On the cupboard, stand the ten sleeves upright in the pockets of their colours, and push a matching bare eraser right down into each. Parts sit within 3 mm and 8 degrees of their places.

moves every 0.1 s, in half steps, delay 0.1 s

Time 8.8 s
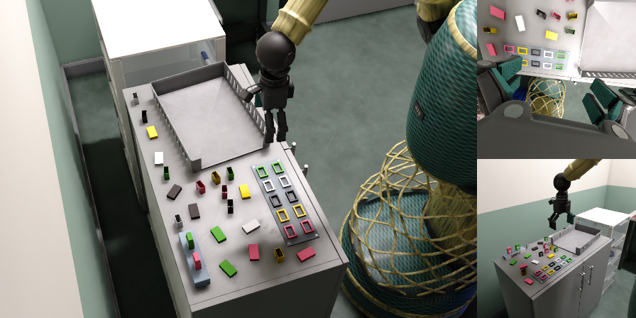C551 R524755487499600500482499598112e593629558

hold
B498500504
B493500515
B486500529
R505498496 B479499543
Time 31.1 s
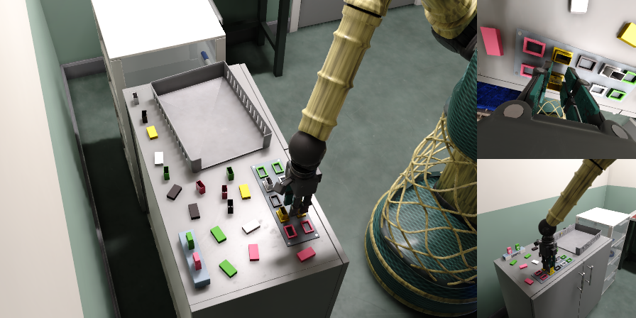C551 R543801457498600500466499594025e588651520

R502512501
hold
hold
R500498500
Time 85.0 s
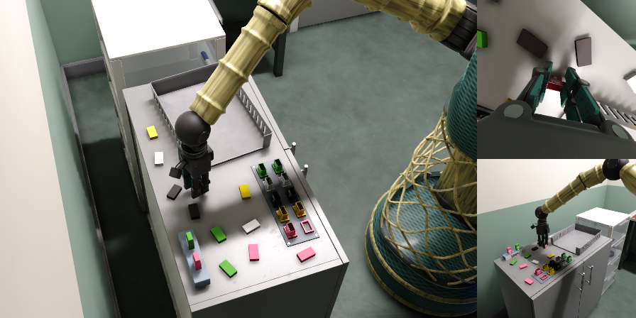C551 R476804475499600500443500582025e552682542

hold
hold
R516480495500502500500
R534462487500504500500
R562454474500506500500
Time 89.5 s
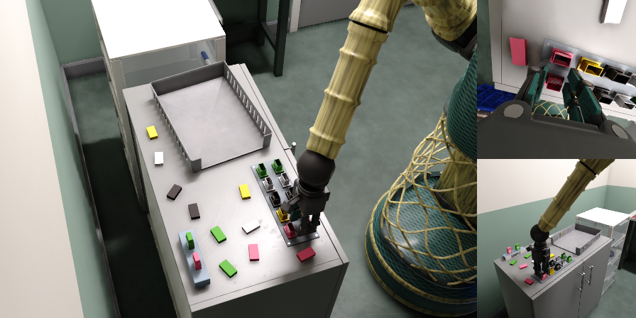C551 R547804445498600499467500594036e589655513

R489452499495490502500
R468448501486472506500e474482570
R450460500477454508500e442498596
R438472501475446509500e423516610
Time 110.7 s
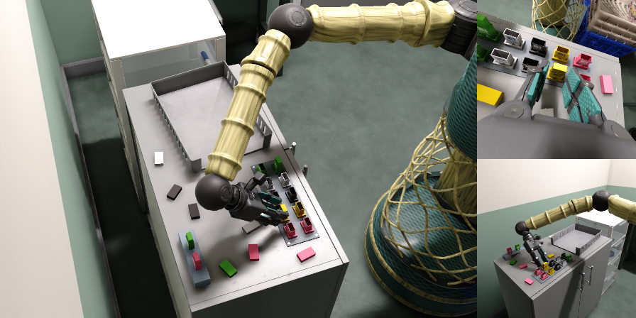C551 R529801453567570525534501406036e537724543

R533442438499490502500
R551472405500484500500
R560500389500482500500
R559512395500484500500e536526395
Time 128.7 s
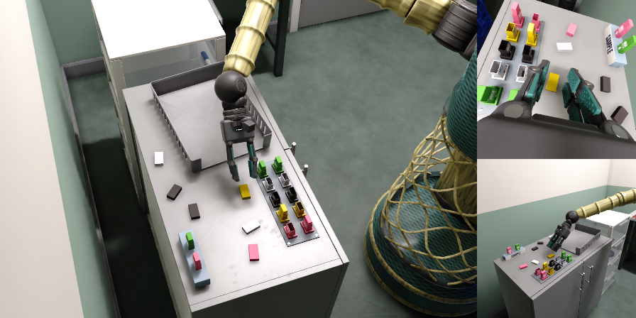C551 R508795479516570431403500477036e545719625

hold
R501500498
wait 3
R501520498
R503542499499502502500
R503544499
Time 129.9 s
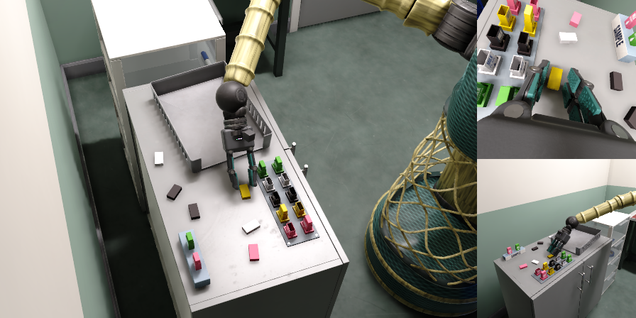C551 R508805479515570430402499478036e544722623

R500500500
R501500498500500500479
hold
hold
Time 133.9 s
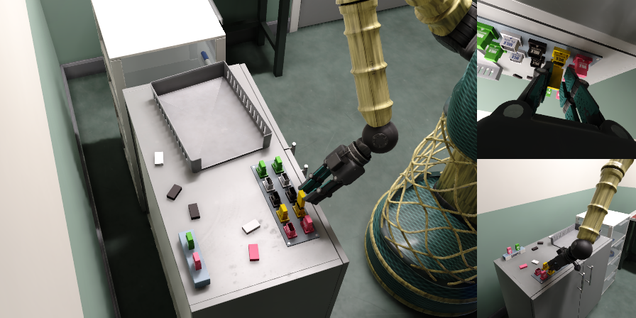C551 R552792461433571477533500405023e568659547

R500512500
R500514500
R500514500
R502514501
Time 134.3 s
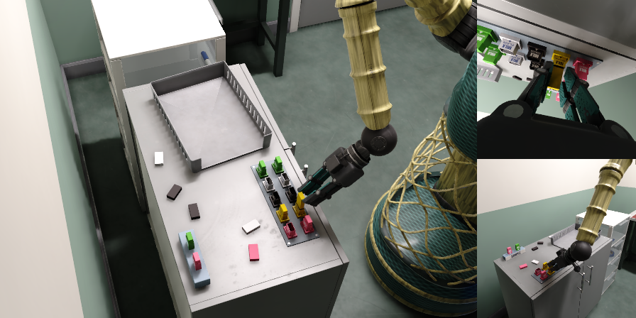C551 R552795461433571478533501405023e568659545

R503512499
R502508501
R500506500
hold
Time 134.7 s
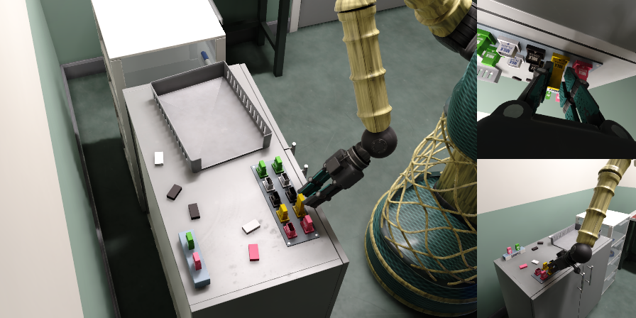C551 R552796461433570477533501405023e567661543

hold
R500514500
R500526500e484520491
R500538500e480528487
R500544500e480530482
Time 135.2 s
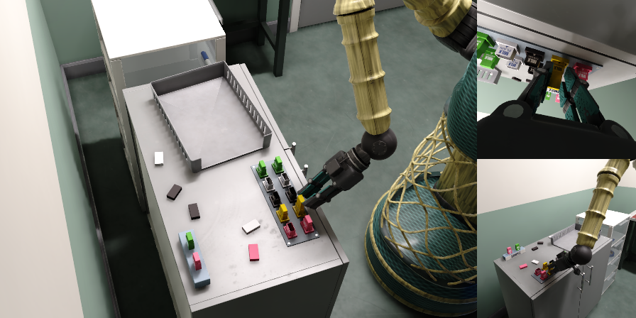C551 R552799461432570477532501405023e566662542

R500536500
R500524500
hold
hold
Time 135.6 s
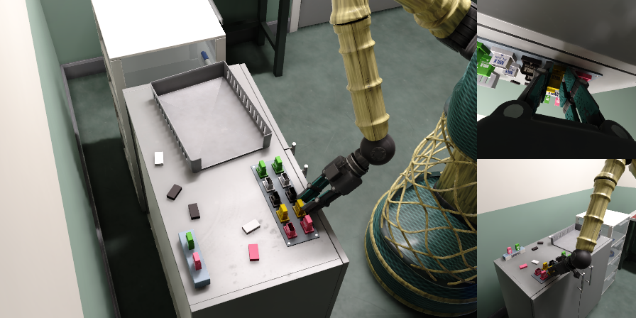C551 R552803461432570477533501405023e564666539

R500504500
R500498500503500495513
R500496500502500496500
hold
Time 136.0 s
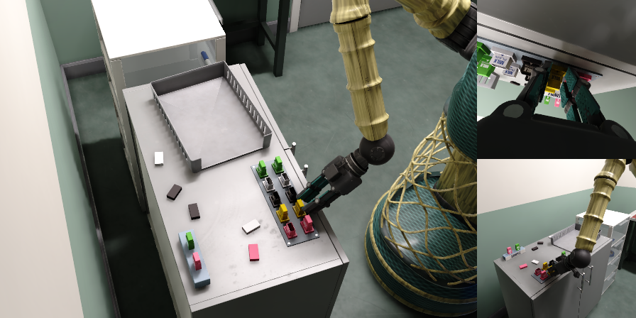C551 R552803461433571478533501405035e564665540

hold
hold
hold
R500480500
R499460502
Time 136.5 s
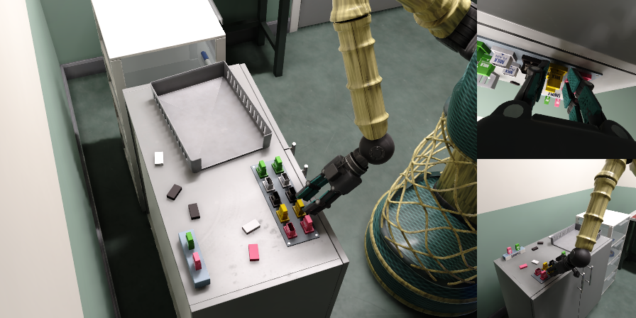C551 R552802461433571478533501405036e564665540

R488446505500508500500e518468535
R471444512500516500500e518470535
R441448521500530500500e519472528
R419452529500542500500e513480518
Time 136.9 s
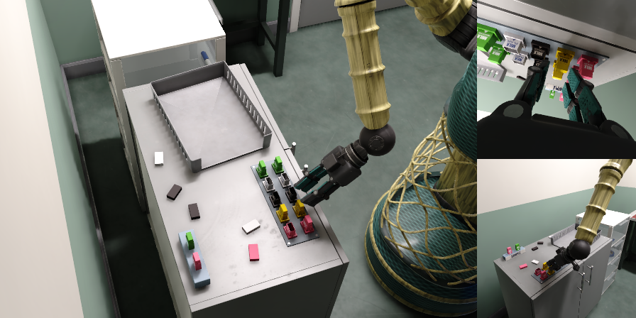C551 R549792462432571482527501404036e568658547

R404460535500550500500e505492512
R398468538499552502500e498502504
R396476537501554503500e491512495
R398480538502554501500e485520490
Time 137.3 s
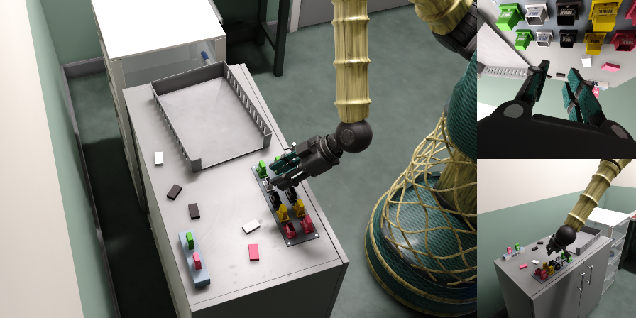C551 R529783469430571505492500400036e569656550

R398486538502554501500e478526486
R397492540501552503500e474532481
R395498539501552503500e471540478
R395502539501552503500e469548474
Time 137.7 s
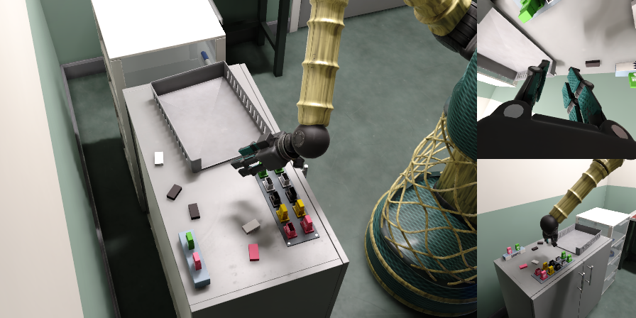C551 R506780477438571532454500411036e565662548

R395506539501552503500e465556472
R392510540501552503500e461566470
R392516540501552503500e459576467
R394520541501552503500e458586464
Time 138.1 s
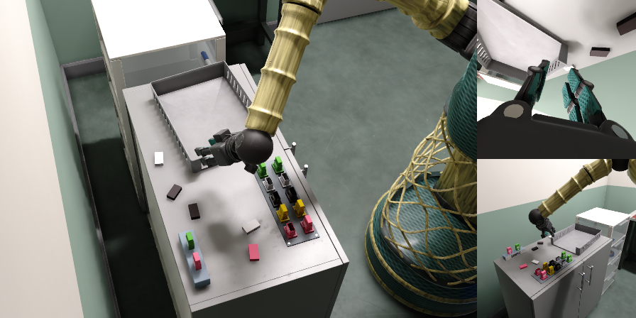C551 R483780486455571554423500437036e557674543

R396524542501550503500e457598461
R399530541501548503500e458612459
R409536538499544502500
R425542530501536503500
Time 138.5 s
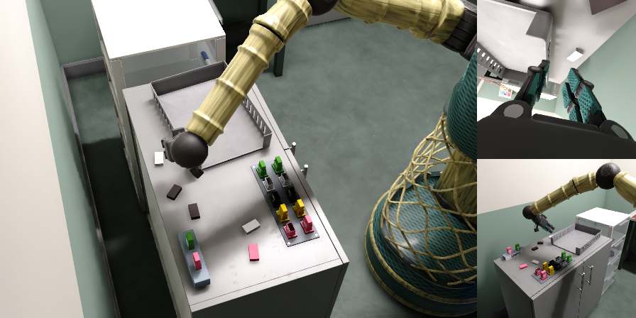C551 R460785494480571567404500471036e548695535

R454538518502522501500
R480532507502508501500
R494518503501502503500
hold
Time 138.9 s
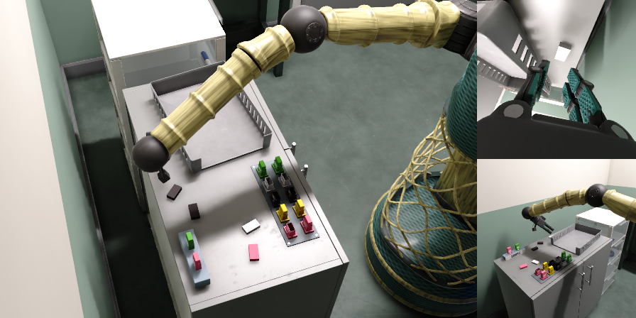C551 R448794499493572569401500490036e544715528

hold
hold
hold
hold
R503498499
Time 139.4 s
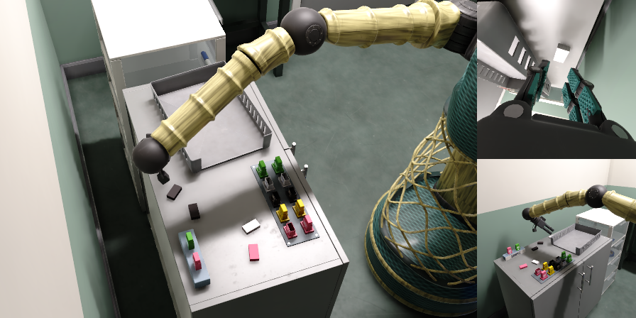C551 R448795499493571570400499490036e543716528

hold
R501498498
hold
hold
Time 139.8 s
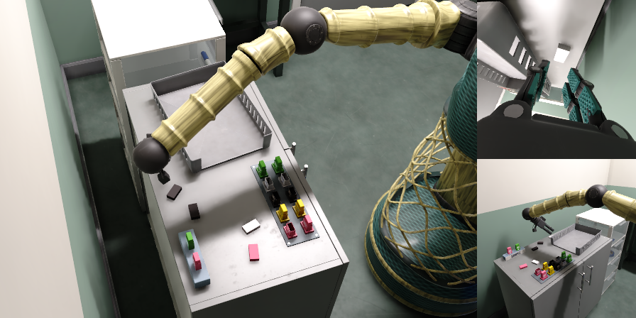C551 R448795499492571570400499490036e543716528

R501520498
R501540498
R501546498
R501536498
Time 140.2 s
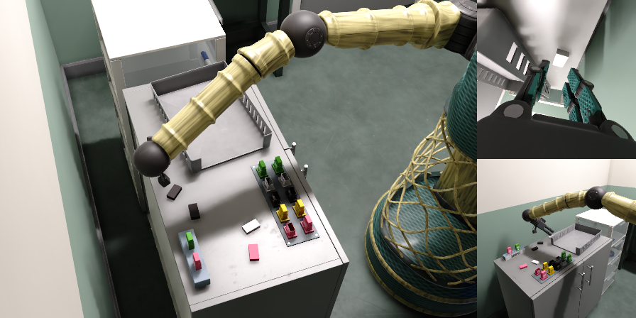C551 R448799498493572569400499490036e543718527

R503518499500502500500
R503506499
R500502500500500500500
hold
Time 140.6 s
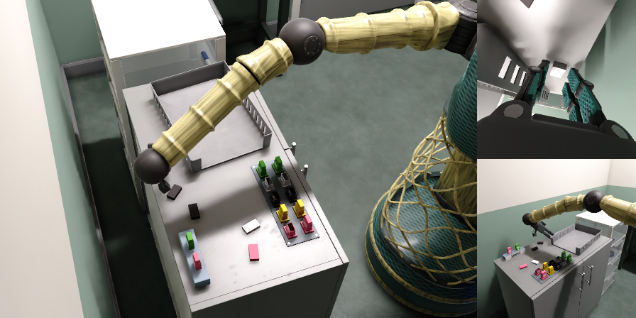C551 R448804498493571570400499491036e543722525

hold
R503498499500500500479
hold
hold
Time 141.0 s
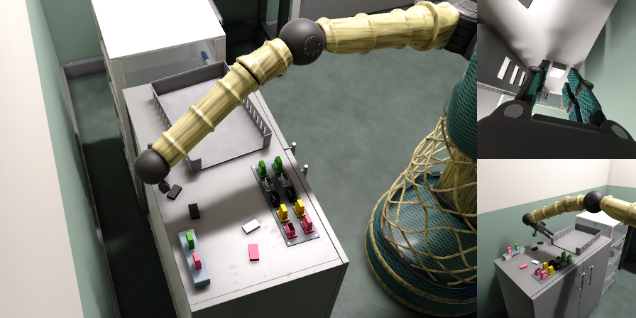C551 R448805498493571570400499491030e543722525

R500500500
hold
hold
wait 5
R502480501
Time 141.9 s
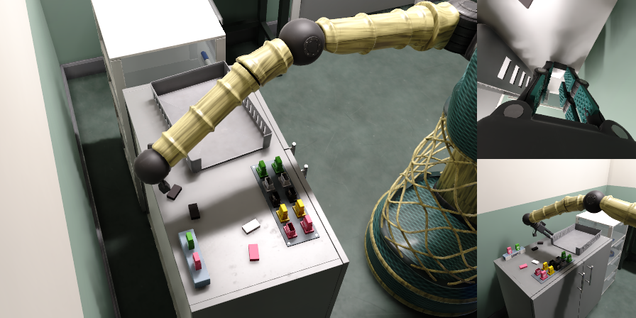C551 R448805498493571570400499491023e543722525

R502458501e500476513
R504438500497502501500
R513432498495504504500
R537428495485512510500
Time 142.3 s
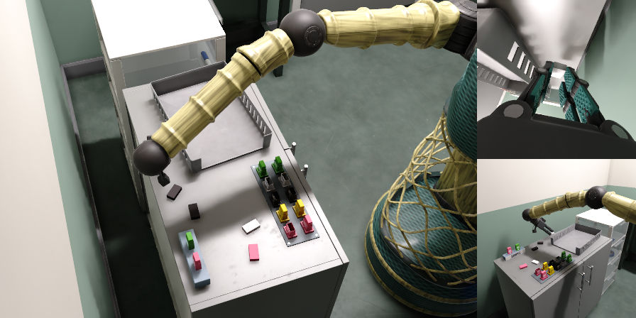C551 R449795498493572569400499491023e543717528

R561430492475520516500
R583436490465526522500
R594450485459530526500e525384613
R603466482456532526500e530398623
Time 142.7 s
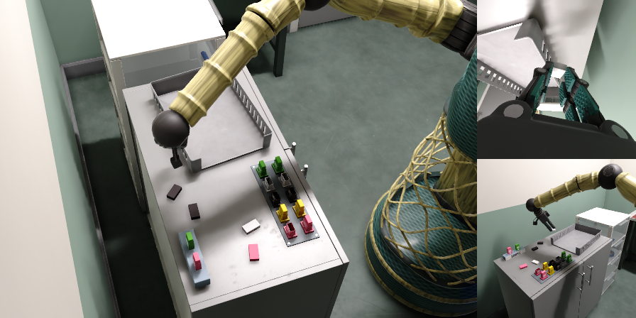C551 R463781497490584554402484508023e547693542

R606478484454534527500e533410620
R609488483451536528500e539420614
R612496481451536528500e544430603
R612506481454534527500e547438586
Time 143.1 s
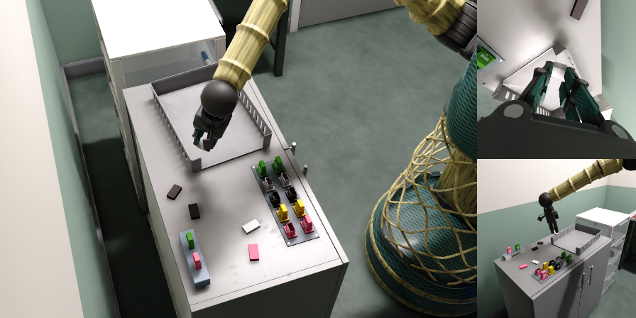C551 R486777494480595526413471540023e554672567

R611514483454534527500e549440565
R602516484457530525500e549444540
R587516486464526521500e545450513
R579518488467524519500e546450491
